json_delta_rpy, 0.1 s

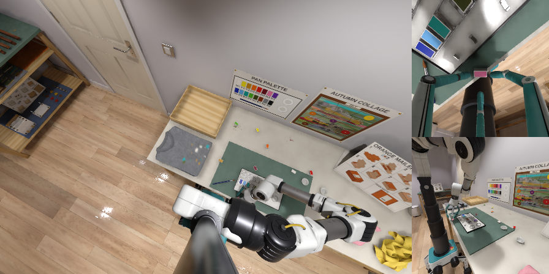R 135 -155 837, -23 24 -94, -95 -26 17, 50, tips 0 -31 199, 27 15 200, -27 16 199. Base. Camera 24 13 2039, 33 15 -93, 40 -92 -1

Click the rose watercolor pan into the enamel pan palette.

{"arm": {"position": {"x": 0.0, "y": 0.0, "z": -2.4}, "rotation": {"roll": -0.1, "pitch": 0.3, "yaw": 0.3}, "grip": 0.26, "thumb": {"thumb_x": 0.0, "thumb_y": 2.2, "thumb_z": 0.4}, "index": {"index_x": -1.1, "index_y": -0.6, "index_z": 0.4}}}
